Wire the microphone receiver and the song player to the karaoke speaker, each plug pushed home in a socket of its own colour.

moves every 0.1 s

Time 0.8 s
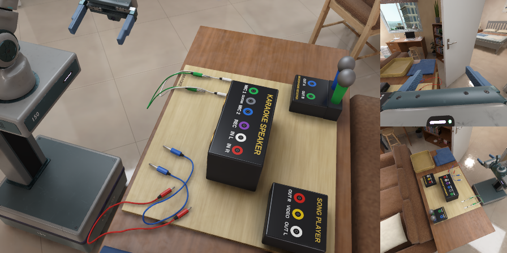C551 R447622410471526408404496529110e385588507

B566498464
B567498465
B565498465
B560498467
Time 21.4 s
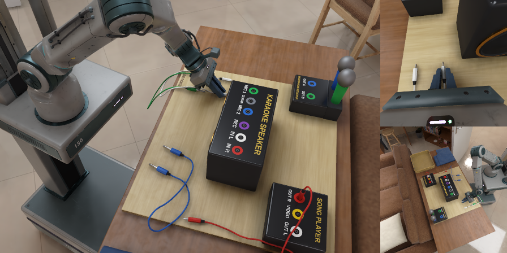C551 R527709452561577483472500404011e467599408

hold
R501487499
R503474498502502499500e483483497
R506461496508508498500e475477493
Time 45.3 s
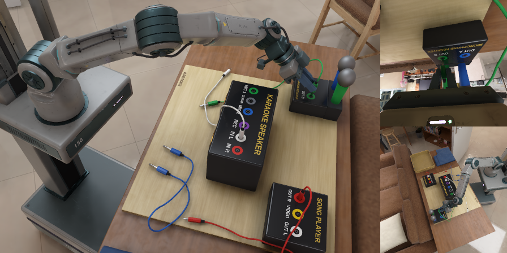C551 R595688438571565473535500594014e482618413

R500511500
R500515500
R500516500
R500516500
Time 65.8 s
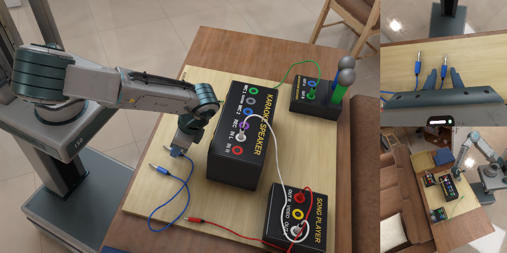C551 R489706393471595509529500596034e434606363

hold
R501506499
R501512499500499500500
R501512500
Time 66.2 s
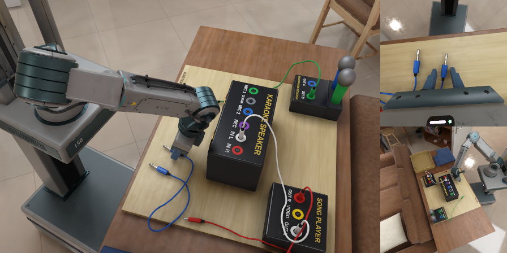C551 R490709393471595509528500596034e435607363

R500508500
R499504500
hold
hold
R500501500500500500466
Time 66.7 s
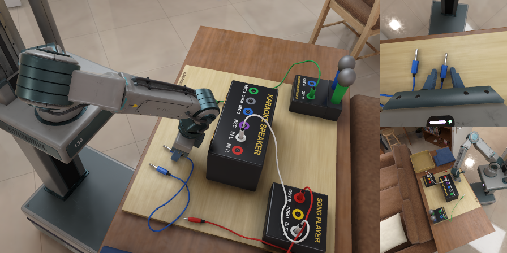C551 R490710393471595509528500596034e436608362

hold
hold
hold
hold
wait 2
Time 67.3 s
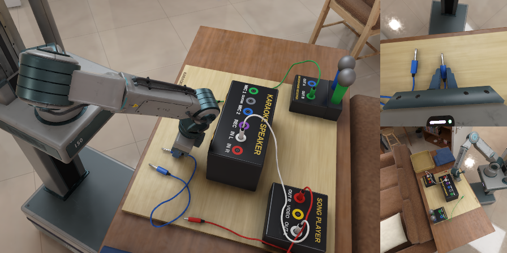C551 R490710393471595509528500596014e436608362

R499488501499500500500e495494502
R500474504498501498500e489484507
R503461513494503490500e480466519
R507456521490504483500e473453531
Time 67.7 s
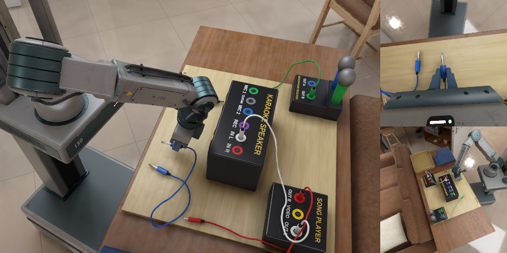C551 R490700395477597506530502595014e432601366

R511457527487505477500
R514461530486506474500
R518463532486507473500
R521463532486507473500e477457574
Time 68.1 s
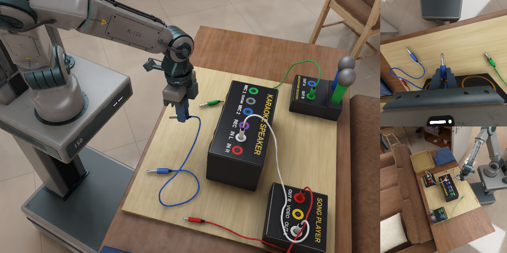C551 R496683407512598486540509591014e420578389

R526462528485506473500e480466579
R531462523485506473500e486476577
R537461516485507472500e496487556
R542461508485507472500e509497525
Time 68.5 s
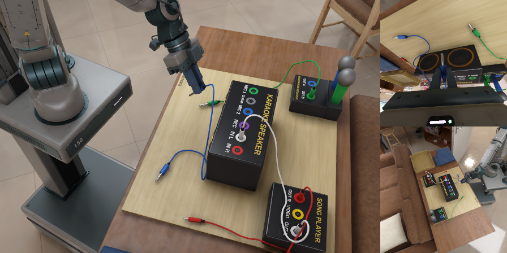C551 R509667417545581462553510584014e415568419

R547464497485506472500e525506497
R549470488485506472500e538513481
R547477481486506473500e545518475
R542486476488505476500
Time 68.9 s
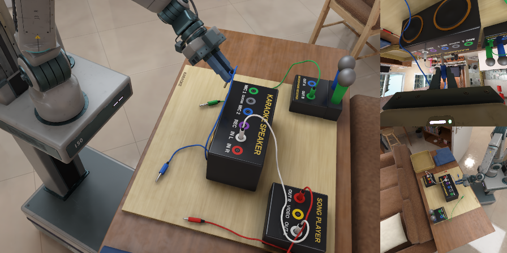C551 R529654413566549443563505577014e428572414

R533496476491504483500
R523504480494503490500
R514509486497502495500
R507512492
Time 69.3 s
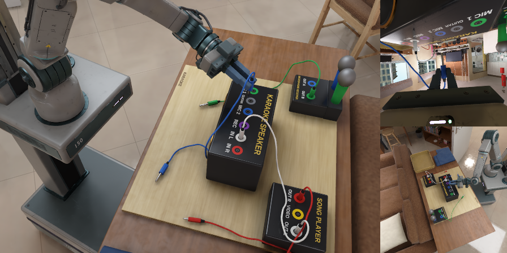C551 R539655406571531436567501574014e441579407

R502509496
R500503499500500500500
hold
hold
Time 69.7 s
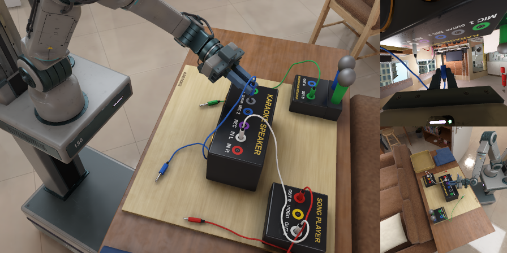C551 R540657405571531436567501574014e443581406

R500517499
R500531499
R500528499
R500514500
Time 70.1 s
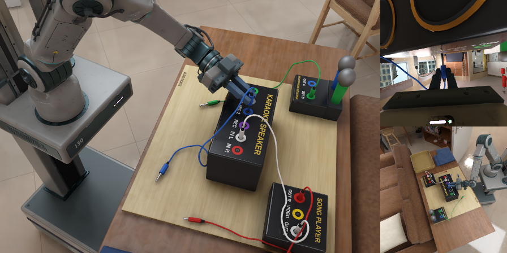C551 R540667404571531436567501574014e450586403

R499506500
R500505500
hold
hold
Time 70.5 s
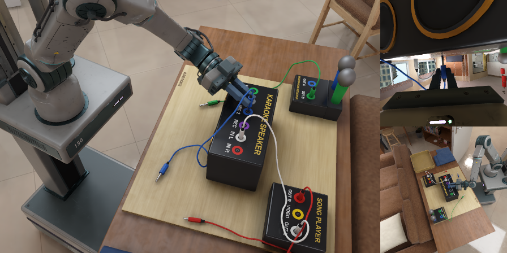C551 R540668405571531436567501574014e451587403

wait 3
R499499499
hold
hold
R499506499
R499513499
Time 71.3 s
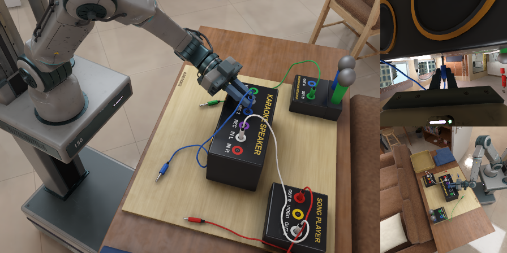C551 R540669405571530436567500574014e452587403

R499516499
R499517499
R499515499
R500516499
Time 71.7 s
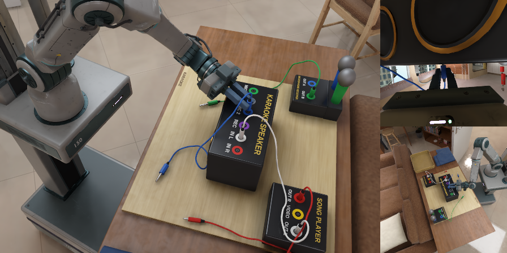C551 R540673405571528436567500574014e455590402

R500517499
R500511499
hold
hold
R500506499
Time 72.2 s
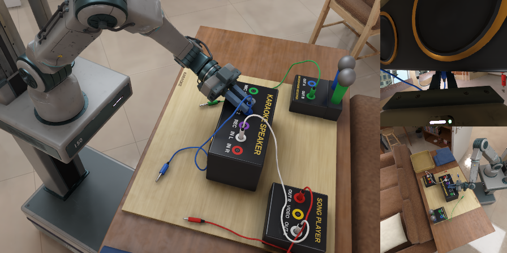C551 R540674405571529436567500574014e457592402

R500503499
R500501499
R500498499
hold
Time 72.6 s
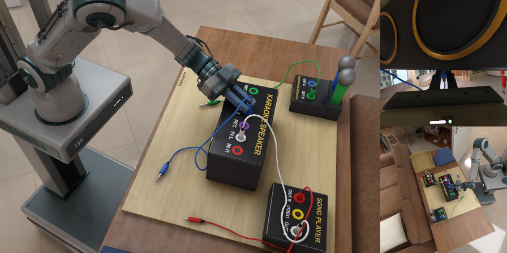C551 R540674405571531436567501574014e456591402

hold
R500498499500500500520
R500499499
hold
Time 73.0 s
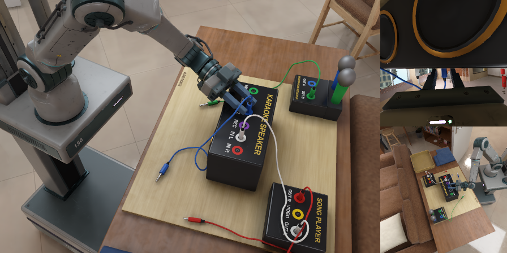C551 R540674404571531436567500574034e455590402

hold
hold
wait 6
R500501501
hold
